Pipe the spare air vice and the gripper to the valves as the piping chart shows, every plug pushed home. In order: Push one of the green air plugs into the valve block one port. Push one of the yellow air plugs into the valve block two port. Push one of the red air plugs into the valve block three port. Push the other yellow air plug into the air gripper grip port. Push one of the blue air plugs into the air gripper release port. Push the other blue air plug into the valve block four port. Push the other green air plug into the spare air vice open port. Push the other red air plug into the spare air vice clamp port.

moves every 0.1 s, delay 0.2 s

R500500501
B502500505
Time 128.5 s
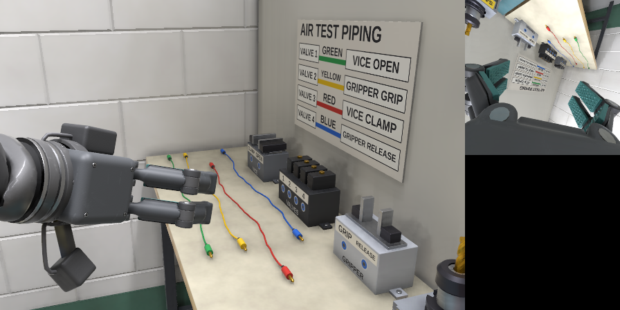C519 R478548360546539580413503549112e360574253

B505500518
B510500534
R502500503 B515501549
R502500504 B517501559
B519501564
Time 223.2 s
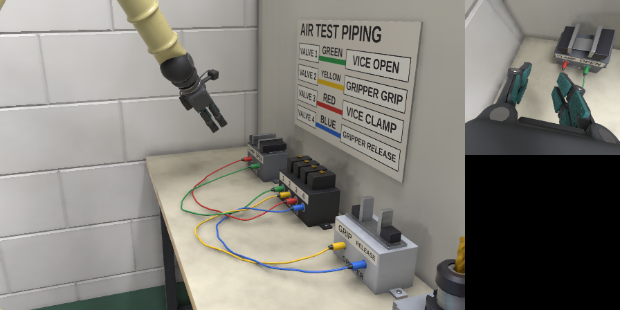C519 R482577565537574556538543418050e412443473

hold
hold
hold
hold
hold
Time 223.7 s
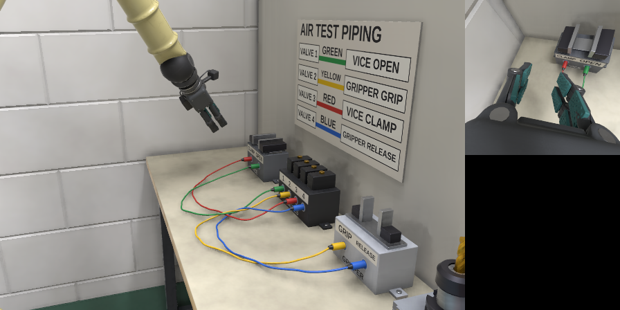C519 R482577565537574556538543418050e412443473

done
